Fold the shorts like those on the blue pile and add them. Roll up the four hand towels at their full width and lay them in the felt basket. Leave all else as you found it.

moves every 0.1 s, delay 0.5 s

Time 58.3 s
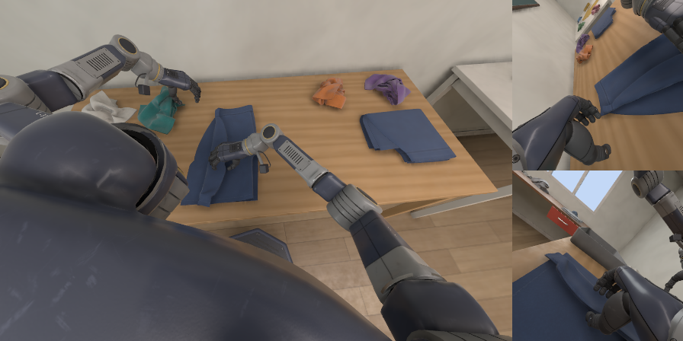C563 R467646329460591496409460490040t515519624i521574625m504574625r487575622l472577609e558603278 L431622393495599516404500472050t515485624i521421625m504421625r487420622l472418609e393553307 E529563

R498499499
hold
hold
R496498498500500501500t500497500i500502500m500503500r500503500l500502500
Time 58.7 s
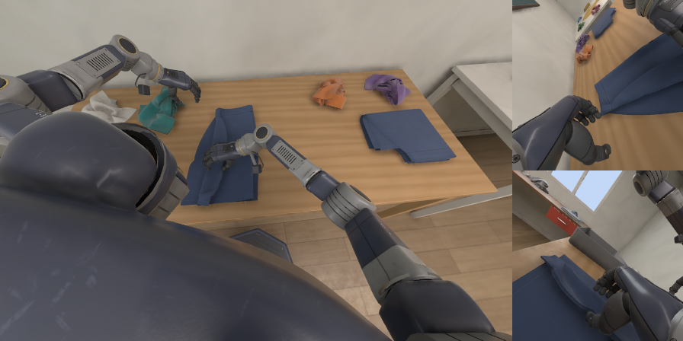C563 R461646329460591496409460490040t515519624i521574625m504574625r487575622l472577609e554603279 L431622393495599516404500472050t515485624i521421625m504421625r487420622l472418609e393553307 E529563

R491498497500500503500t500495500i500505500m500505500r500505500l500505500
R489498497500500503500
R489497497500500503500
R489497497500500503500
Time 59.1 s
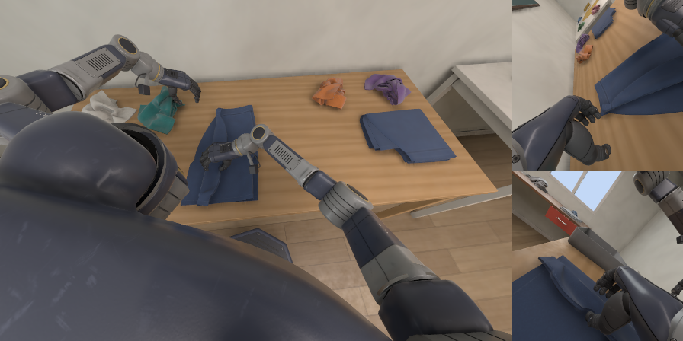C563 R459646329460591496409460490040t515519624i521574625m504574625r487575622l472577609e553602279 L431622393495599516404500472050t515485624i521421625m504421625r487420622l472418609e393553307 E529563

R489498497500500503500
R488498497
R488498497500500501500
R488498497
